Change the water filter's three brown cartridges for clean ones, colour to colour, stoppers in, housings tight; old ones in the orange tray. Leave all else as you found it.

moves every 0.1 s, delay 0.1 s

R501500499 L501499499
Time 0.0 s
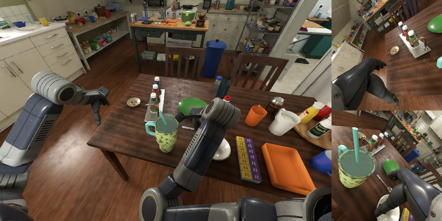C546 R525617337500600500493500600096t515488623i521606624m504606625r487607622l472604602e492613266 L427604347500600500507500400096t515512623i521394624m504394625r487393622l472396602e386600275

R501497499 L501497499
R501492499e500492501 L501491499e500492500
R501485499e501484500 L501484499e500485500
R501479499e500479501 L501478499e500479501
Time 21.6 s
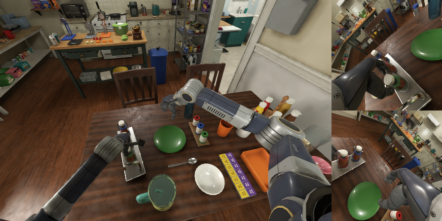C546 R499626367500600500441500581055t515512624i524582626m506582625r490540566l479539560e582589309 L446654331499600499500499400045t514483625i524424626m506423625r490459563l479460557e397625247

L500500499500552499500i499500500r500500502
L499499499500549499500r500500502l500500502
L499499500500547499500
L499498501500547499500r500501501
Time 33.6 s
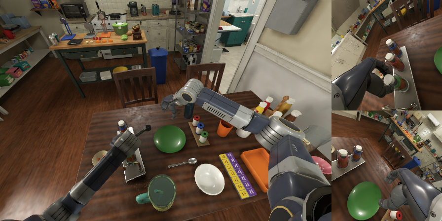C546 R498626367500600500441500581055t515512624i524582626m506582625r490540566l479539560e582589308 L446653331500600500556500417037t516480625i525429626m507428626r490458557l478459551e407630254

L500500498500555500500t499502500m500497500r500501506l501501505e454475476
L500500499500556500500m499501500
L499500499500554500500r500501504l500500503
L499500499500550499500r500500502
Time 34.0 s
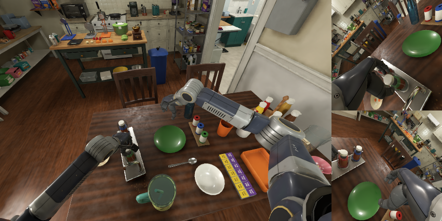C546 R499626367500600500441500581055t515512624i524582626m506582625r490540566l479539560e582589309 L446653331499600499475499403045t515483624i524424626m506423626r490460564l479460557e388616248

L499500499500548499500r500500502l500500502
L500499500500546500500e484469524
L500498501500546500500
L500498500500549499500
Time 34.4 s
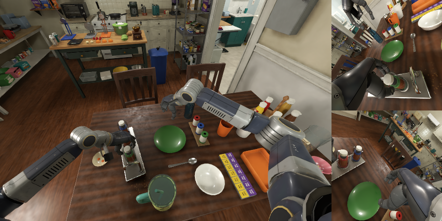C546 R499626367500600500441500581055t515512624i524582626m506582625r490540566l479539560e583589308 L446653331499600500418499443044t515483624i524424626m506424626r490460566l478461559e380603257

L500499500500552499500
L501499500500555500500
L502499499500556500500e520484553
L502499499500557500500
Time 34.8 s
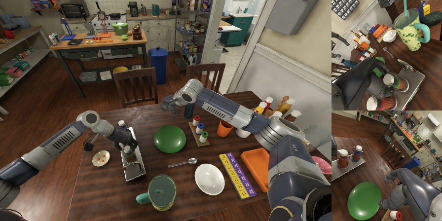C546 R499626367500600500441500581055t515512624i524582626m506582625r490540566l479539560e583589308 L446653331499600500402499520044t515483624i524424626m506424626r490460566l478461559e385597276

L501499499500557500500e531481549
L501499499500557500500
L500499499500556500500e534482538
L500499499500539500500
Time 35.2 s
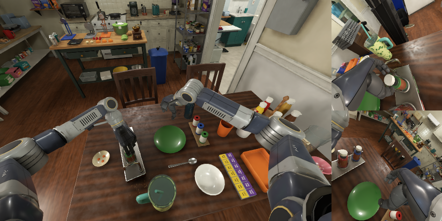C546 R498626366500600500441500581055t515512624i524582626m506582625r490540566l479539560e582589308 L446653331500600500453500588044t515483624i524424626m506424626r490460566l478461559e399589295

L500499499500516500500
hold
hold
hold
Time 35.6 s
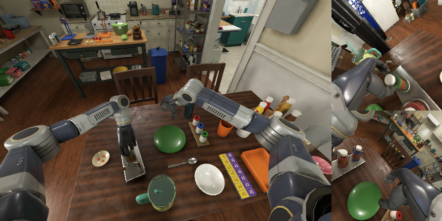C546 R498626366500600500441500581055t515512624i524582626m506582625r490540566l479539560e582589308 L446653331500600500476500597044t515483624i524424626m506424626r490460566l478461559e401588297

hold
Lt500494500i499507500m500507500
L500500499500499500500t500488500i499513500m500513500
L500500499500498500500t500488500i500513500m500513500
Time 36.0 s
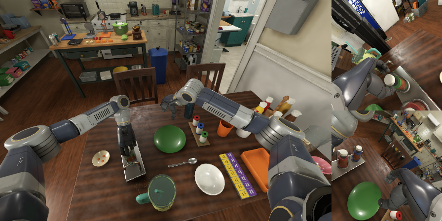C546 R498626366500600500441500581055t515512624i524582626m506582625r490540566l479539560e582589308 L446653331500600500475500597038t515480625i524428626m506427626r490460566l478461559e401588297

L500499499501494500500t500489500i500507500m500506500
L500500499501475500500t500492498i499506498m500504498
L500500499500454500500t502476492i498513495m500512494r500500498l501500498e475513474
L500500499500445500500t506461483i497521492m499520490r500500497
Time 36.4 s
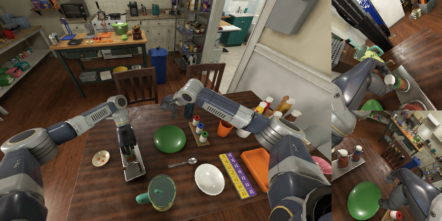C546 R498626366500600500441500581055t515512624i524582626m506582625r490540566l479539560e582589308 L446653331499600500450500587026t514475625i524434626m506434626r490460566l478461559e394591291

L500499499500443500500t507457479i496523491m499522489l501500497e469517456
L500499498500443500500t508456479i496524491m499523489r500500497
L500499498500444500500t508457479r500500497l500500498e477516450
L500499498500445500500t509457479r500500497l500500498
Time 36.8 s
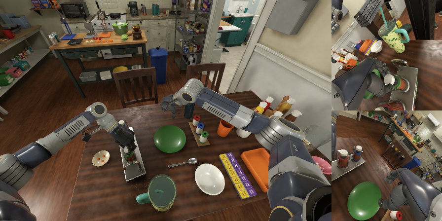C546 R499626366500600500441500581055t515512624i524582626m506582625r490540566l479539560e583588308 L446653331499600500402499518023t512473624i526436625m508434626r490460562l479461556e383598270

L500499498500446500500t511457479r500500497l500499498e487510455
L500499498501449500500t513459481i493520492l500499498
L500499498500454501500t513461483m496522490r500499497l500499498
L501500497500456501500t513464485i494519493m496521491l500499498
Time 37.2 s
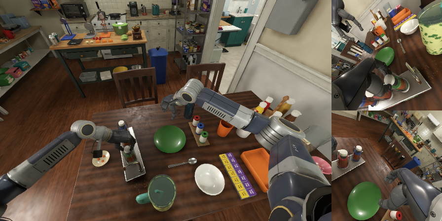C546 R499626366500600500441500581055t515512624i524582626m506582625r490540566l479539560e582589308 L446653331500600500419500442023t511473624i526436626m509434626r490460559l479460553e379603254

L501500497500456501500t512465485i496519493m497520491l500499498
L501500498500455500500m499519492r499499499
L501500498500451500500i496521492m500518492
L502500498500446501500t508462483i496522491r500499499
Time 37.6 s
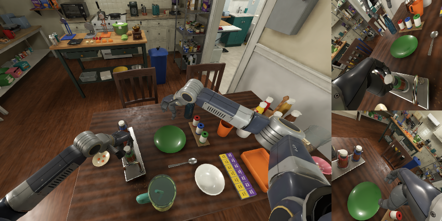C546 R499626366500600500441500581055t515512624i524582626m506582625r490540566l479539560e583589308 L446653331501600500474500404023t517474625i525435626m504436625r490459557l478458551e389617248

L502499498499443501500t506461482i496523491m501518491r500499499
L502499498499443501500t505460481i496524490e550527532
L503499498500444501500r500499499
L503500498500445501500t505459481m500519491e539505543
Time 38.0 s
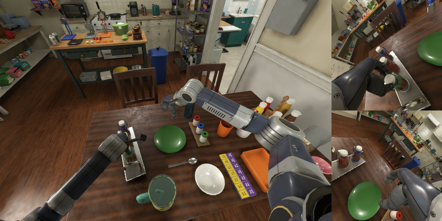C546 R499626367500600500441500581055t515512624i524582626m506582625r490540566l479539560e582589309 L446653332501600500556499417024t518474625i523434626m505437625r490458556l478458551e410630259

L503499498499462501500t505457479i498525490m500520490
L503499499499484501500t505457479i498526490
Lt504457479
hold
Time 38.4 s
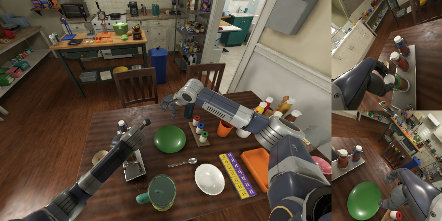C546 R498626367500600500441500581055t515512624i524582626m506582625r490540566l479539560e582589308 L446653331501600501587500450023t518473624i521434626m503437625r490457556l478458551e416630267

Lt503461483i499525490m502519490
Lt501481495i500512497m501509497
L501499498499502501500t500501500i501500500m500499500
L501499498499503501500t500502500i500498500m500498500
L502499499499503500500t500502500i499497500m500497500
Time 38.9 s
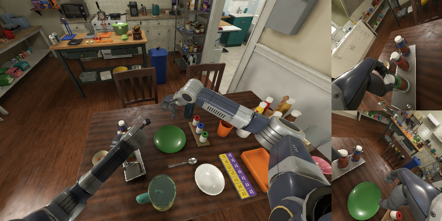C546 R499626367500600500441500581055t515512624i524582626m506582625r490540566l479539560e582589308 L446653331500600500586500449027t518475625i521432626m502435626r490457556l478458551e416630267

L501500499500518500500t500503500i499497500m500497500
L500500499500539500500t499508499i500492499m501491499r500501502l500501502e476501470
L500499498500552500500t498507500i502493499m501489499r500502506l501502505e465495463
L500499498500556500500m503491500r500501504l500501504e458485465
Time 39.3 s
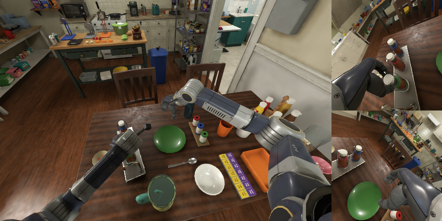C546 R498626366500600500441500581055t515512624i524582626m506582625r490540566l479539560e582589308 L446652331500600500559499419039t517480624i521426626m503428625r490458557l478459552e407629256

L500500498500557500500i502499500m503497500r500502504
L500500499500557500500t499500500m502501500r500501505l500500502
L499500499500554500500i501501500e453456497
L499500499500550499500
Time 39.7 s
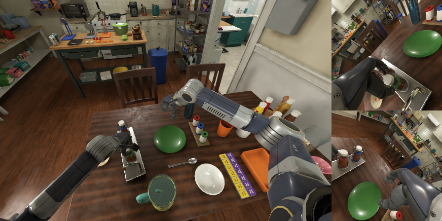C546 R499626367500600500441500581055t515512624i524582626m506582625r490540566l479539560e582589309 L446653331499600499477499403045t516483625i523423626m506423625r490460564l478460556e387615249

L499500499500548499500r500500502l500500502
L499499500500546499500e484469522
L500498501500546499500
L501498500500548500500l501501502
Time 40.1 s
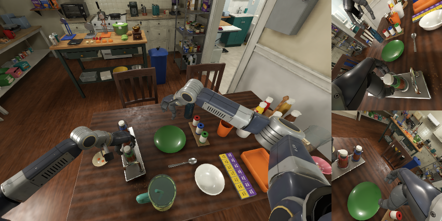C546 R499626367500600500441500581055t515512624i524582626m506582625r490540566l479539560e583589308 L446653331500600499419499442045t515483624i523424625m506424625r490460566l478460558e379601257

L501498500500552500500l501501501
L501499500500555499500
L501499499500556499500e521486551
L502499499500557500500
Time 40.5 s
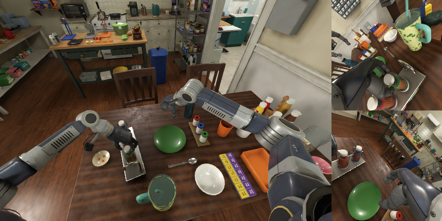C546 R499626367500600500441500581055t515512624i524582626m506582625r490540566l479539560e583589308 L446653331500600499402500518045t515483624i523424625m506424625r490460566l479461559e385596276

L501499499501557500500e531483550
L501499499500557500500
L501499499500556500500e535482540
L501499499500541500500
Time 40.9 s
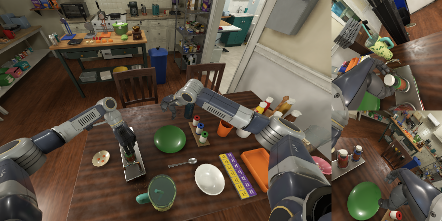C546 R499626366500600500441500581055t515512624i524582626m506582625r490540566l479539560e582589308 L446652331500600500451500587045t515483624i523424625m506424625r490460566l479461559e398588295

L500499499500518501500
hold
L499500498501500500500
hold
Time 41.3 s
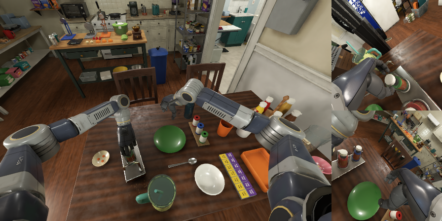C546 R498626366500600500441500581055t515512624i524582626m506582625r490540566l479539560e582588308 L446652331500600500475500597045t515483624i523424625m506424625r490460566l479461559e401587298

L500500499500500500500t500499500i500501500
Lt500491500i500509500m501509500
L500500499500499500500t500488500i500512500m501512500
L500500499500498500500t500488500i500512500m500512500
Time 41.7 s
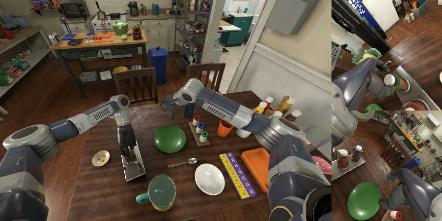C546 R498626366500600500441500581055t515512624i524582626m506582625r490540566l479539560e582588308 L446652331500600500475500597035t515479625i523429626m506428625r490460566l479461559e401587297

L500499499500498500500t500496500i500506500m500505500
L500499498500484500500t501490497i499505498m499504498r500500499
L500500499501461500500t503473490i498512495m499511494r500500497l500499498e478509479
L500499499501447500500t506459481i497519492m499519490l500500497
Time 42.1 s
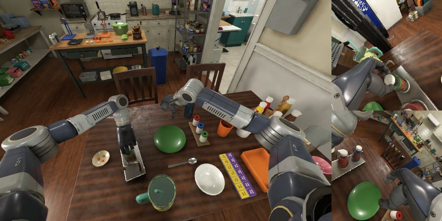C546 R498626366500600500441500581055t515512624i524582626m506582625r490540566l479539560e582588308 L446652331499600500457500590026t514476625i524434625m506434625r490460566l479461559e396589293

L500498498500444500500t506457480i497521492m499519491r500500497e469517459
L500498498500443499500i497522492m499520491r500500497l501500498
L501498498500443500500r500500497l501499498e474515451
L501497498500445500500i497523492r500500497l501499498
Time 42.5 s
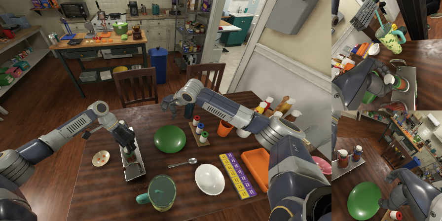C546 R499626366500600500441500581055t515512624i524582626m506582625r490540566l479539560e583589308 L446653331500600500403500526024t514473624i524434625m504434625r490460562l479461556e383597272

L501497498500447500500m501521490r500500497l500500498e484509456
L501497499501450500500
L501497498501454500500t508459480r500499497l500500498
L501498498500457500500
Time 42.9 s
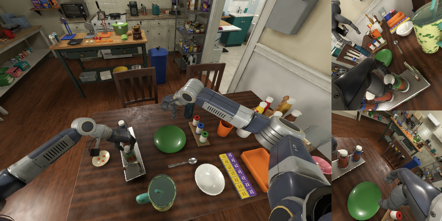C546 R499626366500600500441500581055t515512624i524582626m506582625r490540566l479539560e583588308 L446652331500600500414500450024t513473624i524434625m506434625r491460559l479460554e378600255

L501498498500458501500
L502497498500457501500r499499499l500499499
L502497498500455501500
L501497498500450501500
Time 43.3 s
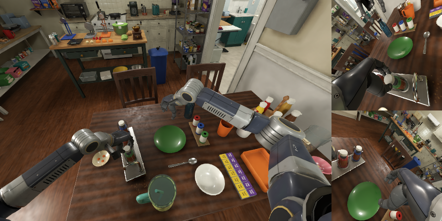C546 R499626366500600500441500581055t515512624i524582626m506582625r490540566l479539560e583588308 L446652331500600499462500407024t513473624i524434625m506434625r490459557l479459552e384611249

L501496499500445501500t509459480i496523491r500498499l500499499
L501496499500443501500
L501496499500447501500e546523532
L501496498500463501500e531510528
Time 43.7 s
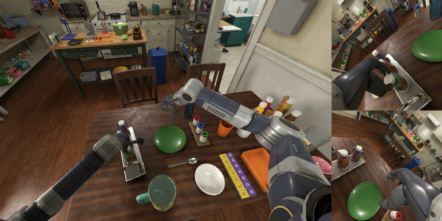C546 R499626366500600500441500581055t515512624i524582626m506582625r490540566l479539560e583588308 L446652331502600500542500409024t514473624i524434626m506434625r490457556l478458551e404627258

L501499497499478502500
L499500498499485501500
L499499499500487501500
L500499499500487501500
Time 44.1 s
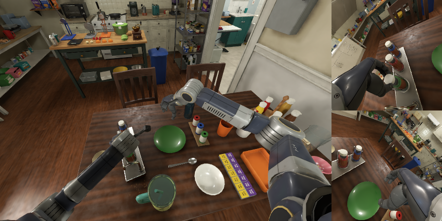C546 R498626367500600500441500581055t515512624i524582626m506582625r490540566l479539560e582589308 L446651331501600500570499429024t515473624i524434626m506435625r490457556l478458551e410628264

L501499499500486500500
L501499499500486500500
L501498500500487500500e529512498
L500499499500492500500e531515490
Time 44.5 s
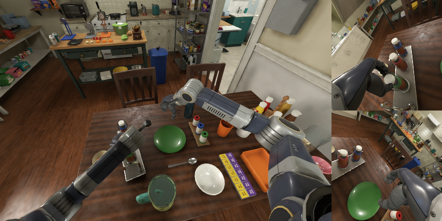C546 R498626367500600500441500581055t515512624i524582626m506582625r490540566l479539560e582588308 L446651332500600501584500445024t515473624i524434626m506435625r490457556l478458551e418631266

L499501496
hold
hold
hold
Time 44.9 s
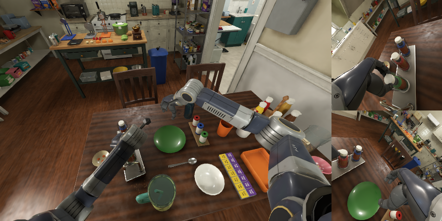C546 R498626367500600500441500581055t515512624i524582626m506582625r490540566l479539560e582589308 L446651331500600500586500449024t516473624i524434626m506435625r490457556l478458551e421633264

hold
L500484499500507500500e504501501
L501469499500514500500e512504500
L501461499500518500500e521505500
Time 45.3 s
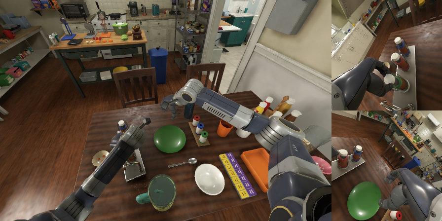C546 R498626366500600500441500581055t515512624i524582626m506582625r490540566l479539560e582589308 L446646331501600500582499443024t516473624i524434626m506435625r490457556l478458551e424633264

L500458499500520500500e528505501
L498461499500519501500e530503504
L497467500501516501500e530501507
R499500498 L495470500501514500500e532499509
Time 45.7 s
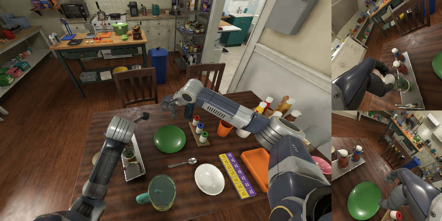C546 R498626367500600500441500581055t515512624i524582626m506582625r490540566l479539560e582589308 L446629331500600500563500422024t516473624i524434626m506435625r490457556l478458551e437635266

R490501492500498500500 L480474504500514500500e522496511
R478502485500495500500 L461478508500515500500e501493515
R465504477500493500500 L449482511500515500500
R456506471500491500500 L446485512500514500500
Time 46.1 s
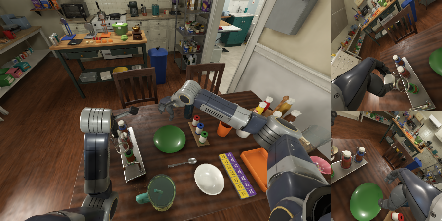C546 R492627362500600500438500578055t515512624i524582626m506582625r490540566l479539560e577589310 L434619334501600500544500410024t516473624i524434626m506435625r490457556l478458551e438632272

R453507468500490500500e474503510 L447490513500514500500
R454508468500489500500e472501510 L449494512501514501500e474490511
R456513469500490500500e471504508 L457496509501512501500e476492508
R458519470500490500500e470509505 L468497506500509500500
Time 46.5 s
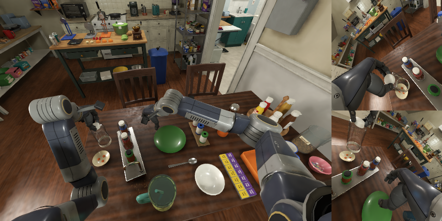C546 R472631349500600500426500567055t515512624i524582626m506582625r490540566l479539560e566591314 L412615340500600500524500403024t516473624i524434626m506435625r490457556l478458551e429628277

R459523470500490500500e469510503 L483498504500505500500
R459524471500490501500e468511501 L495499501
R463524473501491501500e470509500 L501499499501500501500
R468524477501492501500
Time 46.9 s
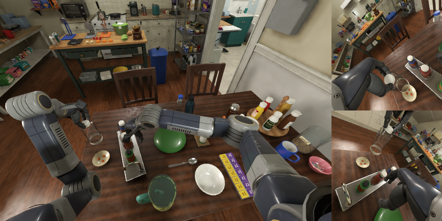C546 R453641336500600499417501555055t515512624i524582626m506582625r490540566l479539560e552595315 L405615342501600500518499402024t516473624i524434626m506435625r490457556l478458551e427627279

R480524485500495500500
R494525493500498500500
R501517498
hold
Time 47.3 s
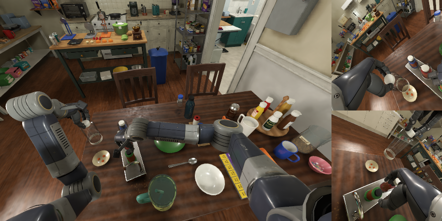C546 R446652331501600500413501550055t515512624i524582626m506582625r490540566l479539560e548600313 L405615342500600500518500402024t516473624i524434626m506435625r490457556l478458551e427627279

Lt505458480i497524490m499520491
hold
hold
hold
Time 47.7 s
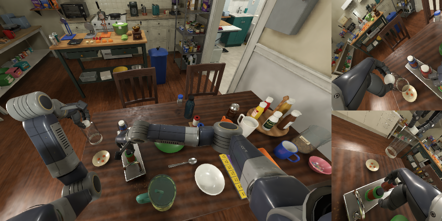C546 R446653331500600500413500550055t515512624i524582626m506582625r490540566l479539560e548600313 L405615342500600500518500402023t515473624i525435625m505435625r490457556l478458551e427627278

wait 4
R501499500
hold
hold
hold
